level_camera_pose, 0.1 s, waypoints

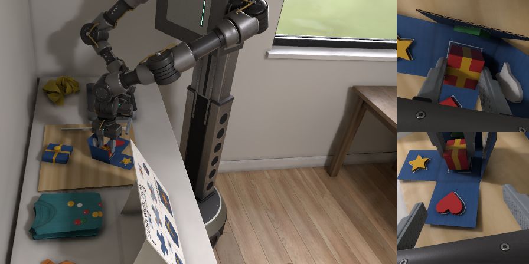R -229 977 1384, -7 56 -83, -100 0 8, 97. L -239 992 1268, 0 100 0, -94 0 33, 39. Base. Camera 1040, 8 56 82, 99 -14 0
R443744596493556417400500508097 L440748567500600500406500533039 B500500500

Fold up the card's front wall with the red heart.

R450747596473557422405500533097 L440748567500600500406500533033 B501500500
